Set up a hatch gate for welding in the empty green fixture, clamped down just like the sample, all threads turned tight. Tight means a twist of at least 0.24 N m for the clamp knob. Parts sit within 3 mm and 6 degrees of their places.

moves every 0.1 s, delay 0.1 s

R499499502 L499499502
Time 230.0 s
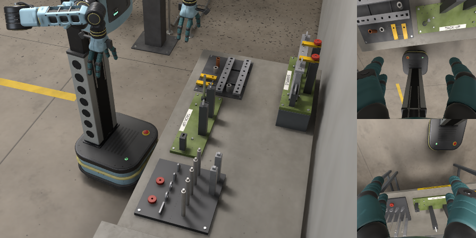C543 R424749598500600500542500591112t519434631i519566631m481566631r481434631e349703608 L510748661500600500458500409112t519566631i519434631m481434631r481566631e506711735

R499497502 L500497502
R499490502e501491499 L500490502e500491499
R500480501e501481499 L500481501e500481499
R500471501e501473499 L499472501e499473499
R499466502e502472498 L499467502e499470498
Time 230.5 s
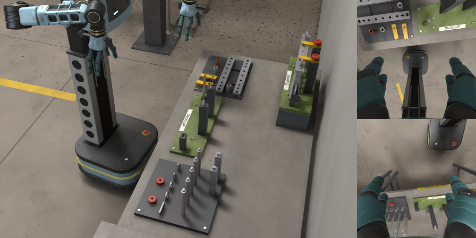C543 R425745598500600500542500591112t519434631i519566631m481566631r481434631e349698608 L510745661500600500458500409112t519566631i519434631m481434631r481566631e506706735

R499466502e501472499 L499466502e499469499
R499469502e501472499 L499469502e499471499
R500477501e500473499 L499476501e500475500
R500486501e500480500 Le501483500
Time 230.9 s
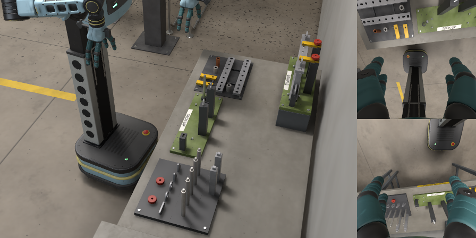C543 R424735598500600500541500591112t519434631i519566631m481566631r481434631e349690608 L510735661500600500458500409112t519566631i519434631m481434631r481566631e506697735

hold
hold
hold
hold
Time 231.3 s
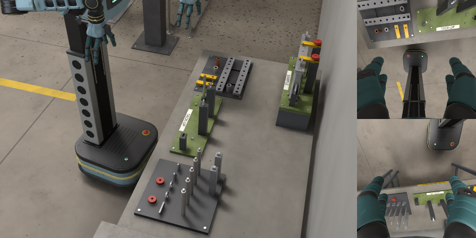C543 R425733598500600501542500591112t519434631i519566631m481566631r481434631e349687608 L510733661500600500458500409112t519566631i519434631m481434631r481566631e506695735

B500499500
B503495501
B509486504
B515476506
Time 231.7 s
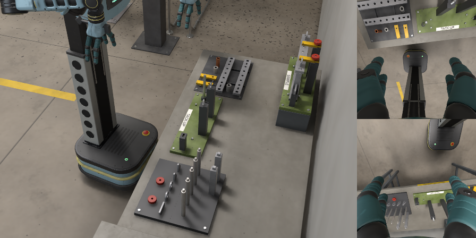C543 R425732596500600500541500591112t519434631i519566631m481566631r481434631e350687604 L510732660500600500459500409112t519566631i519434631m481434631r481566631e507695733

B520467508
B525459510
L499500497 B530453512
B533448513
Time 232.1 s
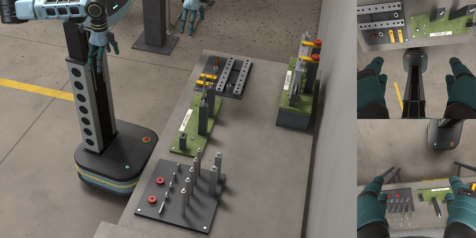C543 R431733576500600500538500592112t519434631i519566631m481566631r481434631e356687584 L515732642500600500461500408112t519566631i519434631m481434631r481566631e509695716

B534445514
B535443514
B536442514
B535444514
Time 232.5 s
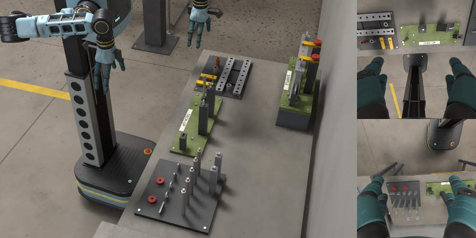C543 R441733550500600500535500594112t519434631i519566631m481566631r481434631e365687554 L521732619500600500465500406112t519566631i519434631m481434631r481566631e512695693

B533448513
B529453512
B525458510
B521466509
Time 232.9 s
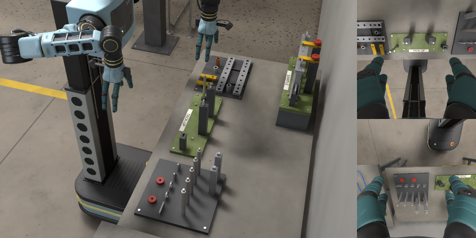C543 R450733527500600501531499595112t519434631i519566631m481566631r481434631e374687529 L528733599500600500469500405112t519566631i519434631m481434631r481566631e516695674

B516475506
B509485504
R499498504
hold
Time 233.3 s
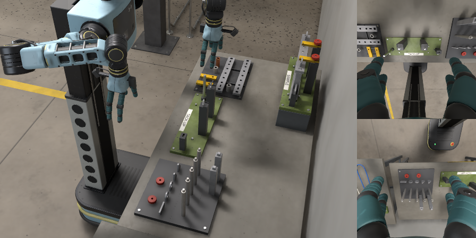C543 R453733519500600501530499595112t519434631i519566631m481566631r481434631e377687520 L531733592500600501470500405112t519566631i519434631m481434631r481566631e518695667

hold
hold
hold
hold
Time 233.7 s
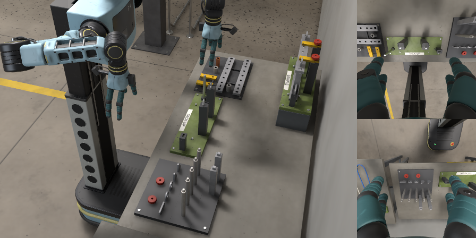C543 R453732520500600500530500595112t519434631i519566631m481566631r481434631e377687520 L530732593500600500470500405112t519566631i519434631m481434631r481566631e517695666

hold
hold
hold
hold
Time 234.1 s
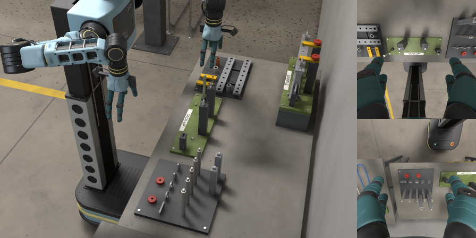C543 R453733520500600500530500595112t519434631i519566631m481566631r481434631e377687520 L530732593500600500470500405112t519566631i519434631m481434631r481566631e518695666

hold
hold
hold
R500500502500498500500
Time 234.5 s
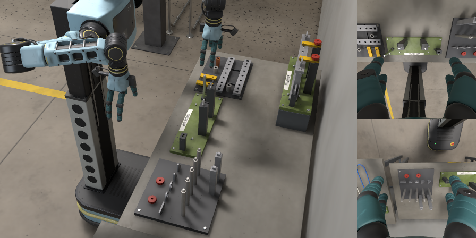C543 R453733519500600501530500595112t519434631i519566631m481566631r481434631e377687520 L530732592500600500470500405112t519566631i519434631m481434631r481566631e517695666

R501500502500494499500
R503502501501489499500
R506504499501482499500
R508507497502474498500
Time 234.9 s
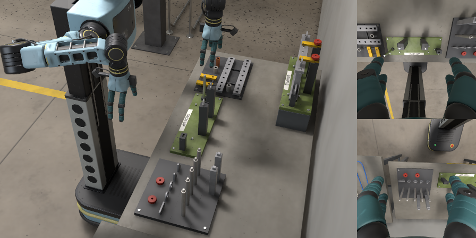C543 R454733519501600501520499598112t519434631i519566631m481566631r481434631e378688519 L530732593500600500470500405112t519566631i519434631m481434631r481566631e517695666

R511509496502467497500
R514511497502460497500e512515486
R516513498501454496500e515519484
R519515498501447495500e519523482
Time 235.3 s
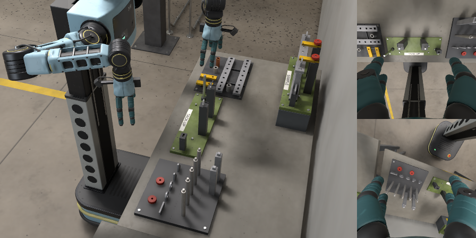C543 R458737518502600505481496598112t519434631i519566631m481566631r481434631e381692516 L530732593500600500470500405112t519566631i519434631m481434631r481566631e517695666

R522517498501442495500e520522482
R524519499500436494500e523521483
R526521500499432494500e525522483
R528523502499428493500e528522484
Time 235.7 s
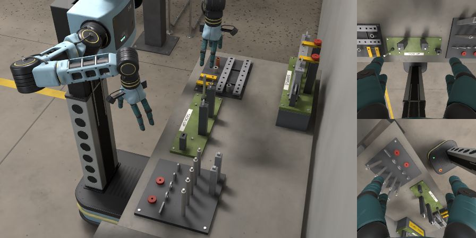C543 R466743517504600508424498565112t519434631i519566631m481566631r481434631e388699510 L530732593500600500470500405112t519566631i519434631m481434631r481566631e518695666

R530523504498425493500e531523484
R531524507498423492500e533522485
R532525508497421492500
R532525510497421492500
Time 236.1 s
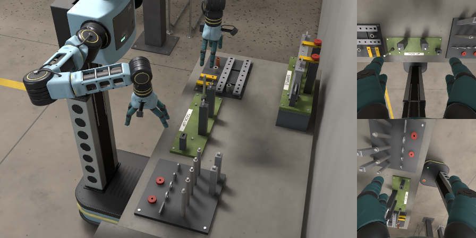C543 R476750518504599510401505488112t519434631i519566631m481566631r481434631e398706506 L530732593500600500470500405112t519566631i519434631m481434631r481566631e517695666

R532525512496421493500
R531524513496422494500e537517493 Le499500499
R530522514495424494500
R528520514495427495500
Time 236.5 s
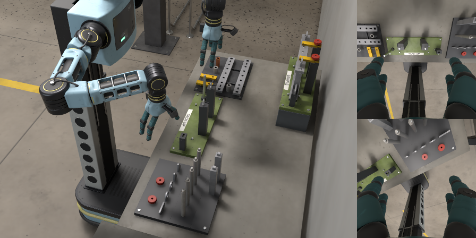C543 R486758522502600510444509418112t519434631i519566631m481566631r481434631e409711503 L530732593500600500470500405112t519566631i519434631m481434631r481566631e517695666

R526519515495431495500
R524518515495435496500e532509500
R522516514495440497500e530506501
R520513513495446498500e526504501
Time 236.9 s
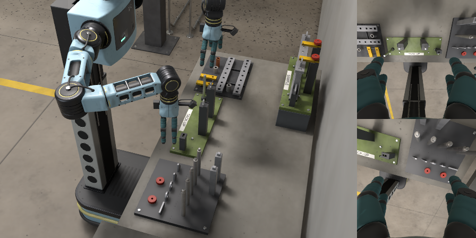C543 R494764526500600505514505401112t519434631i519566631m481566631r481434631e419715503 L530732593500600500470500405112t519566631i519434631m481434631r481566631e517695666

R517511512496453499500e524504502
R514509510496461499500e519504502
R511507508497468499500e515503502
R507505506498476499500
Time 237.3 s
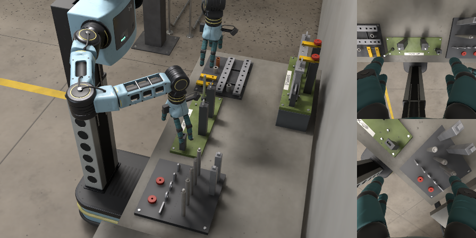C543 R499768529500600501557501418112t519434631i519566631m481566631r481434631e426716504 L530732593500600500470500405112t519566631i519434631m481434631r481566631e517695666

R504503505499485500500
R502501503499492500500
hold
hold
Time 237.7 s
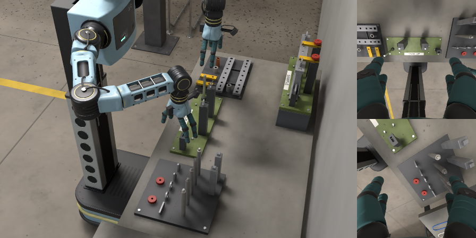C543 R500769529500600500568500426112t519434631i519566631m481566631r481434631e428716504 L530732593500600500470500405112t519566631i519434631m481434631r481566631e517695666

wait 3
R499499502
R499499503
R498498503
hold
hold
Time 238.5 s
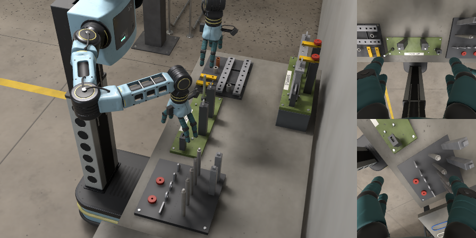C543 R500769530500600500568500426112t519434631i519566631m481566631r481434631e428716504 L530732593500600500470500405112t519566631i519434631m481434631r481566631e517695666

hold
hold
L501500503500499500500
L507504508499495500500
L519512519498488501500e507515515
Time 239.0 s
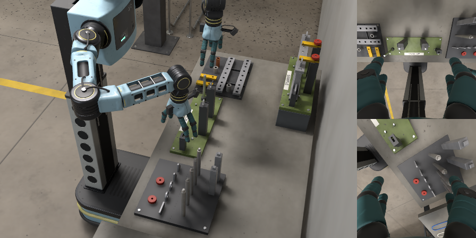C543 R500768530500600500568500426112t519434631i519566631m481566631r481434631e428716504 L531733593500600500471500404112t519566631i519434631m481434631r481566631e518695667

L534523534496479502500e511524531
L549536552496468503500e512534546
L559549572496459502500e510541561
L563561593498450502500e502546575
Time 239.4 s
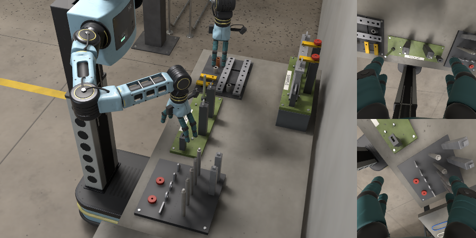C543 R500768530500600500568500426112t519434631i519566631m481566631r481434631e428716504 L544742606498600496500496400112t519566631i519434631m481434631r481566631e521704680

L559571613501445500500e492548585
L550576631504441499500e480546590
L537575642508441496500e469539589
R499499501 L523569647511443495500e460529584
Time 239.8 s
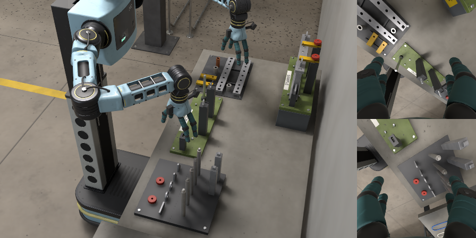C543 R500768530500600500568500426112t519434631i519566631m481566631r481434631e428716504 L561765643500600496558497418112t519566631i519434631m481434631r481566631e517718707

L509557643514449493500e456518574
L499544630515456493500e456508562
R499500500 L492530609515465493500e461501548
L490519581512474494500
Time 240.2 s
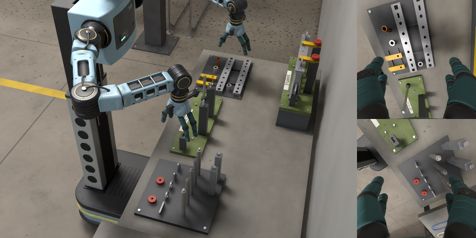C543 R500768530500600500568500426112t519434631i519566631m481566631r481434631e428716504 L563781685505599512590501457112t519566631i519434631m481434631r481566631e503723729

L492510551508484496500
L495504526
hold
hold
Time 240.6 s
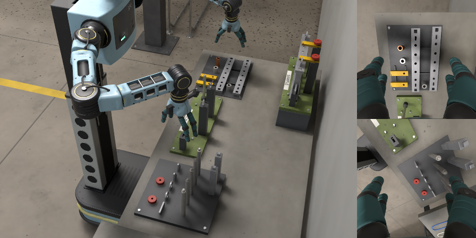C543 R500768530500600500568500426112t519434631i519566631m481566631r481434631e428716504 L562784698506598519595500470112t519566631i519434631m481434631r481566631e498722735

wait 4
L498499500
hold
hold
hold
Rt500503500i500497500m500497500r500503500 L499499499t500497500i500504500m500504500r500496500
Rt500512500i500488500m500488500r500512500 L501499499t500488500i500512500m500512500r500488500
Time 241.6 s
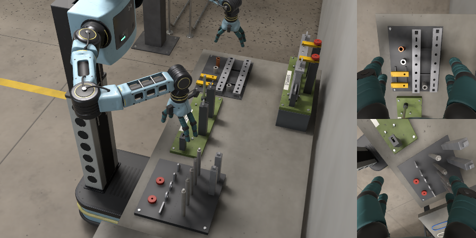C543 R500768530500600500568500426112t519435631i519565631m481565631r481435631e428716504 L561784699506598520595500470112t519565631i519435631m481435631r481565631e497721735

Rt500512500 L502499497t500488500i500512500m500512500r500488500
Rt500511500i500489500m500489500r500511500 L504500496499500500500t500489500i500511500m500511500r500489500
R499500500t500511499i500490499m500490499r500510499 L506502495498500500500t500489500i500511500m500511500r500489500
R499501500500499500500t500511500i500489500m500489500r500511500 L508505493497500501500t500489500i500511500m500511500r500489500
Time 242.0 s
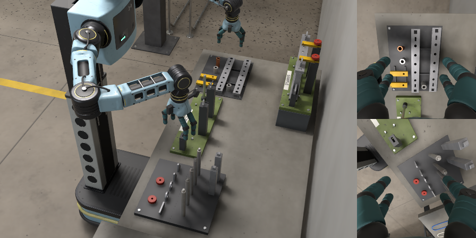C543 R500768530500600500568500426086t519449631i519552631m481552631r481448631e428716504 L563784697506598519595500470087t519551631i519448631m481448631r481552631e499722734

Rt500511500i500489500m500489500r500511500 L511512491495500501500t500489500i500511500m500511500r500489500
R498502500500498500500t500512500i500488500m500488500r500512500 L514519489494500502500t500489500i500511500m500511500r500489500
R498505499499497501500t500512500i500489500m500489500r500511500 L516527488493500502500t500490500i500511500m500511500r500489500
R498509499499495501500t500512500i500489500m500489500r500511500 L517531487492500502500t500497500i500505500m500505500r500495500
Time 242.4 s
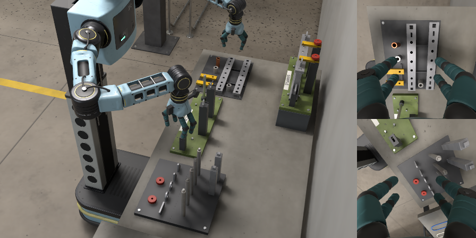C543 R500769530500600500569500428058t519464631i519539631m481539631r481461631e428716504 L567789694504599513595501470060t519537631i519461631m481461631r481539631e502725730

R499516499499493501500t500512500i500488500m500488500r500512500 L518534486491500502500t500486497i500522496m500522496r500478496
R499521499499492501500t500512500i500488500m500488500r500512500 L518535486492500502500t500496499i500506499m500506499r500494499
R498525499498491501500t500512500i500488500m500488500r500512500 L518535486493500501500t500484497i500523495m500523495r500477495
R498527499498490502500t500505500i500488500m500488500r500512500 L517535487495500501500t500505501i500494501m500494501r500506501
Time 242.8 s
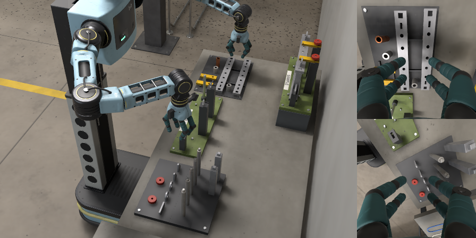C543 R500775530498600498575500433031t519479631i519526631m481526631r481474631e429718504 L573800690500600504595501470037t519527630i519475630m481475630r481525630e506730722

R498529499497488502500t500504500i500494500m500494500r500506500 L515533488496500500500
R498531499497486502500t500501500 L512532490
R498533499496484502500t500506499i500493498m500493498r500507498 L509529492
R498533500496484502500t500501500i500498500m500498500r500502500 L507526493
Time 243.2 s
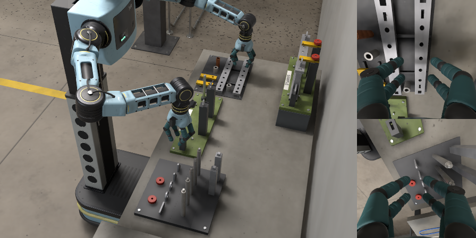C543 R500785529496600495583500445020t519483631i519519631m481519631r481481631e430721505 L577810686499600501595501470049t519533631i519468631m481469631r481532631e509735714

R497533500496485502500i500498500m500498500r500502500 L505521495
R498532500497486501500 L503516497i500499500m500499500r500501500
R498532499497488501500 L502510498
R498531499498489500500 L500505499
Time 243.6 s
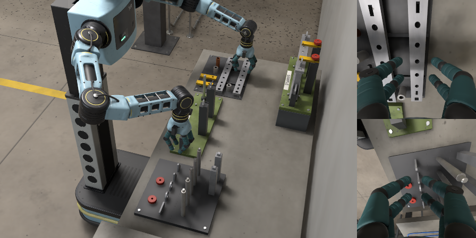C543 R499795529495599490591500458018t519483631i519517631m481517631r481483631e432724506 L579816685500600501595500470050t519533631i519468631m481468631r481532631e510737709

R498529499498490500500
R498526499498492500500
R498523499498494500500
R498522499
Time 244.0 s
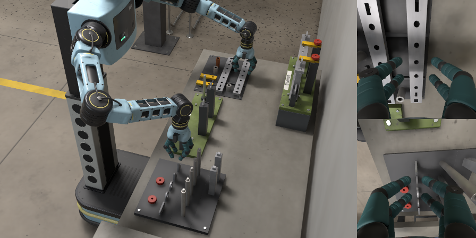C543 R499804528496599488594500467018t519483631i519517631m481517631r481483631e433727507 L579817685500600501595500470050t519533631i519467631m481467631r481533631e510737709

R499520500499497500500
R499517499
R498514500
R498512500
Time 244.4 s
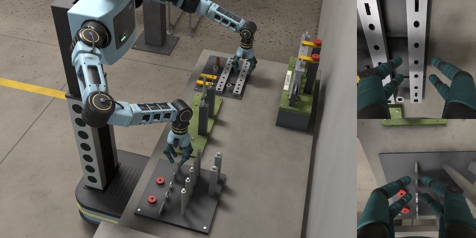C543 R499810528496599487595500469018t519483631i519517631m481517631r481483631e435729508 L579817685500600501595500470050t519533631i519467631m481467631r481533631e510737709

R499510500
R499508500
R499506500
R499503500
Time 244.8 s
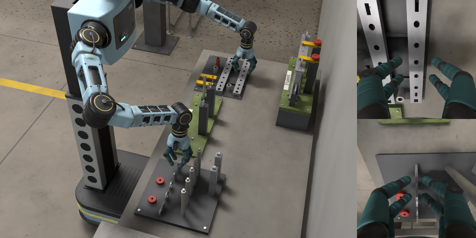C543 R499813528496599487595500470018t519483631i519517631m481517631r481483631e435730508 L579817685500600501595500470050t519533631i519467631m481467631r481533631e510737709

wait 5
R499500499
hold
hold
hold
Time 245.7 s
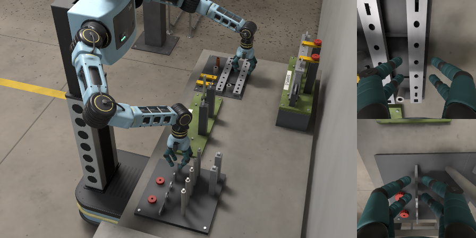C543 R499814528496599487595500470018t519483631i519517631m481517631r481483631e435730508 L579817685500600501595500470050t519533631i519467631m481467631r481533631e510737709

R499505500 L499505500499500500500
R499512501 L499512500
R499518501500499500500 L498518500
R499521501 L498521500
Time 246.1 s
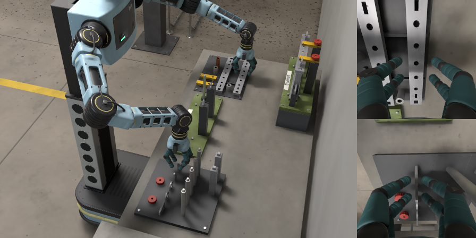C543 R499817528496599487595500470018t519483631i519517631m481517631r481483631e436731509 L579820685500600500595500470050t519533631i519467631m481467631r481533631e511738707

R499520501 L498520500
R498518500t500505500i500495500m500495500r500505500 L498517500t500494500i500506500m500506500r500494500
R499513500 L499512500t500488500i500512500m500512500r500488500
R499508500t500505500i500495500m500495500r500505500 L499507500t500488500i500512500m500512500r500488500
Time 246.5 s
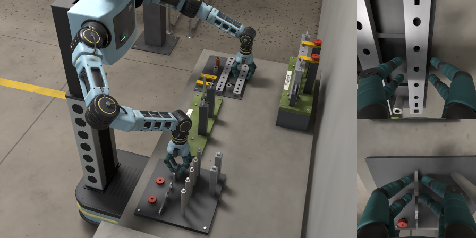C543 R499823528496599487596500470011t519486631i519514631m481514631r481486631e437734510 L579826685500600500595500470041t519528631i519472631m481472631r481528631e511741703

Rt500505500i500495500m500495500r500505500 Lt500496499i500507499m500507499r500493499
Rt500505500i500495500m500495500r500505500 Lt500487495i500522492m500521492r500479492
Rt500505500i500495500m500495500r500505500 Lt500476489i500537481m500537481r500464481
Rt500501500i500499500m500495500r500505500 L499501500t500471486i500543474m500543474r500457474
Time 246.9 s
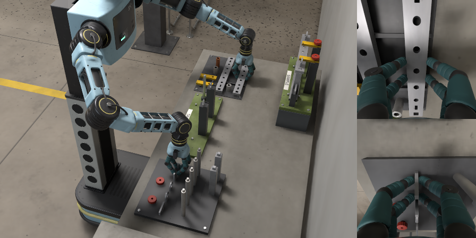C543 R499824528496599487596500470003t519491632i519510632m481509631r481491631e437734511 L579827685500600500595500470030t519523630i519477630m481477630r481523630e511741702

Rt500507497i500490496m500492496r500508496 Li500543474m500543474r500457474
Rt500518490i500473484m500476485r500524485 Lt500472487
R499497501t500528481i500460469m500464470r500536470
R499492501t500529479i500458464m500462466r500538466
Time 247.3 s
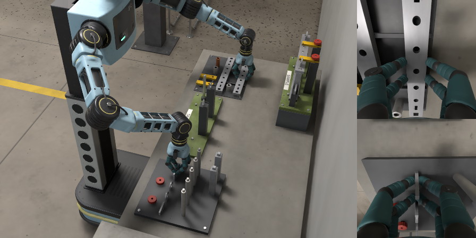C543 R499824528496599487596500470000t519493630i519509631m481505630r481495630e437734511 L579827684500600500595500470029t519522630i519477630m481477630r481522630e511741702

R499485501t500528480m500462467r500537467
R500481500t500527481
R500484501 L498497501
R500490500 L498493501
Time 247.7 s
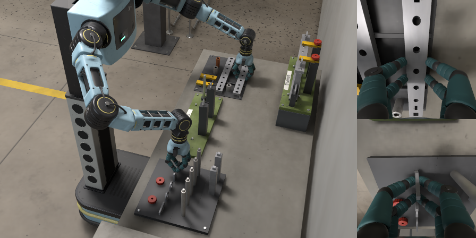C543 R499819528496599487595500470000t519494630i519509631m481505630r481495629e436732510 L579827684500600500595500470029t519522630i519477630m481477630r481522630e511741702

L498486501
L499479500
L499479500
hold
